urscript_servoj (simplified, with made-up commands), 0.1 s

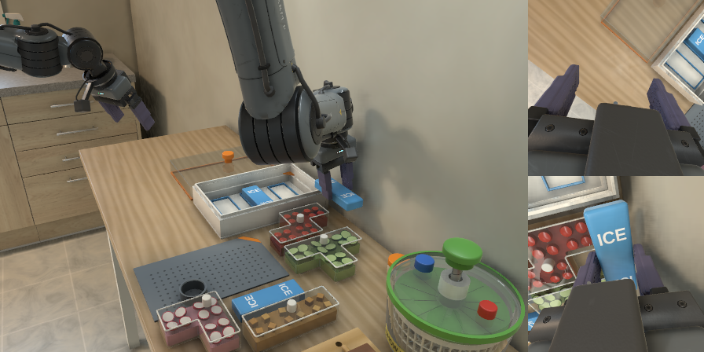R joints 2 13 -13 85 -18 -75 -29, 456 -249 96, 16 -10 -98, 85 -49 19, 46. L joints -30 43 -35 133 27 -62 28, 289 220 225, 50 0 -87, 0 -100 0, 94. Torso joints 744. Base. Camera -393 -587 575, 76 48 -45, 54 -84 0
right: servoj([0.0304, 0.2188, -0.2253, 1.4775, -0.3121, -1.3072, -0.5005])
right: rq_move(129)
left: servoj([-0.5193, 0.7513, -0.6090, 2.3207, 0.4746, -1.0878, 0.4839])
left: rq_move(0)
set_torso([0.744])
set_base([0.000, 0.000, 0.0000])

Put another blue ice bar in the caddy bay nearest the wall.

right: servoj([0.1124, 0.1828, -0.3621, 1.4268, -0.2416, -1.3419, -0.4486])
right: rq_move(155)
left: servoj([-0.5189, 0.7514, -0.6085, 2.3205, 0.4736, -1.0879, 0.4845])
set_base([0.000, 0.000, 0.0002])
